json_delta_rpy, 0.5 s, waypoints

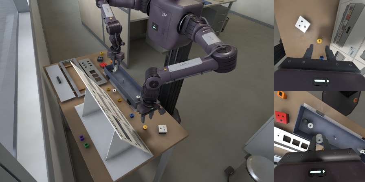R 374 -127 110, 0 -1 -100, -54 84 -1, 21. L 447 354 93, 0 0 -100, 100 0 0, 42. Base. Camera 841 774 830, -43 -58 -69, -83 55 6

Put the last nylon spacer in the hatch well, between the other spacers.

{"right": {"position": {"x": -10.5, "y": 84.7, "z": -6.1}, "rotation": {"roll": 0.2, "pitch": 0.3, "yaw": -6.8}, "grip": 0.00}, "left": {"position": {"x": -0.4, "y": 0.2, "z": 0.0}, "rotation": {"roll": 0.1, "pitch": 0.0, "yaw": 0.0}}, "base": {"forward": 0.1, "left": 0.0, "turn_left": 0.0}}
